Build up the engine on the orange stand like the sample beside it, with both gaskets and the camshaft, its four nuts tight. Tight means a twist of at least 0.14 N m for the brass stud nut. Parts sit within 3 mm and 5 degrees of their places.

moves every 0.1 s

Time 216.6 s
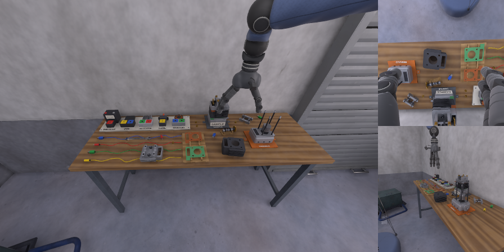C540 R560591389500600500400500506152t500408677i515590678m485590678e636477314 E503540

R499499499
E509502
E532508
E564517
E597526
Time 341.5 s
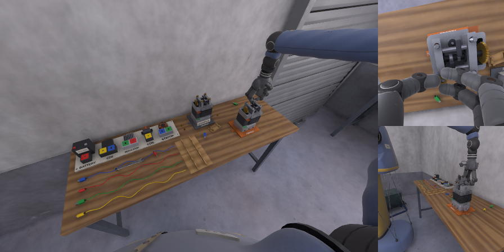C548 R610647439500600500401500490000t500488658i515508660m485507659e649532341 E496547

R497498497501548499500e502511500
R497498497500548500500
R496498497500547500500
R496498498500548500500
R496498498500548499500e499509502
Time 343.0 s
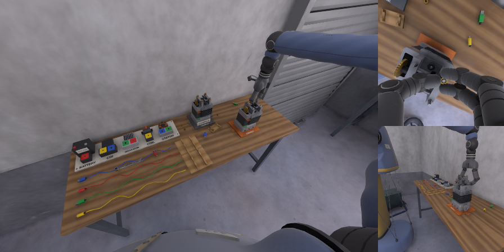C548 R608647438500600500566500575000t500489658i515508660m485508659e651538340 E496547

hold
hold
hold
R498496500t500499499i500502499m500503500e496495503
R498495501t500494500i500508500m500508500e494491504
R498495501501497500500t500491501i500510500m500511501e494490504
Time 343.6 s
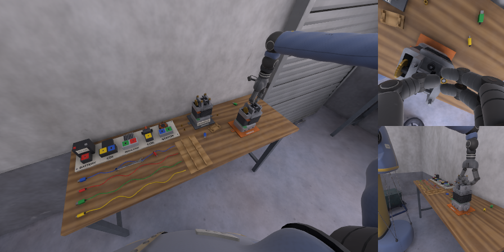C548 R608647438500600500567500575001t500487658i515510659m485510659e650536340 E496547

R499495501500486500500t500491501i500510501m500510501
R500496499500472500500t500495501i500505501m500507501
R501497498500462500500t500499500m500502500
R501496498500456500500e496493502
R500496499500453500500e494489503
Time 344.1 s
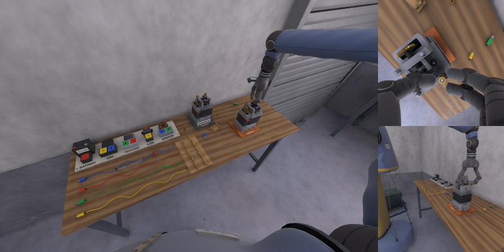C548 R609646438500600500517500599018t500479659i515519660m485520660e649532340 E496547

R499497499500452500500m500499500e493490504
R499498499500453500500
R500499499500455500500
R500498499500458500500
R500498500500456500500
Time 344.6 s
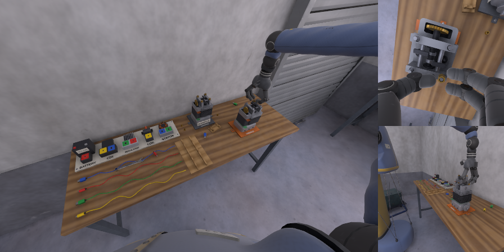C548 R609646438500600500435500576017t500480659i515519660m485519660e648526340 E496547

R500498500500453500500
R500498499500451500500
R499497499500451500500e491490505
R499498500500451500500
R498498500500451500500
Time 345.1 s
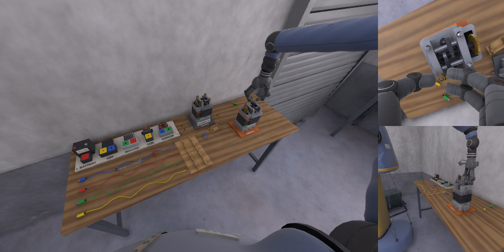C548 R609646439500600500400500494017t500480659i515519660m485519660e645521341 E496547

R499498500500451500500e488489506
R499498500500451500500
R498497500500451500500
R498498499500450500500e487488506
R499498499500449500500
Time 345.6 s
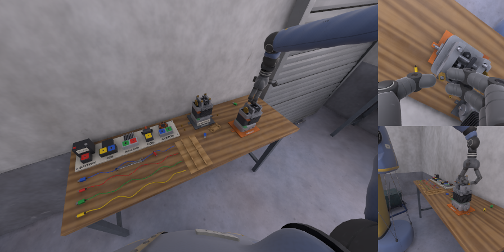C548 R609646439500600500447500415017t500480659i515519660m485519660e639512343 E496547

R498498498500451500500
R498498499500452500500
R498498499500453500500e490495505
R498498499500453500500e494500504
R499498498500454500500e498504503
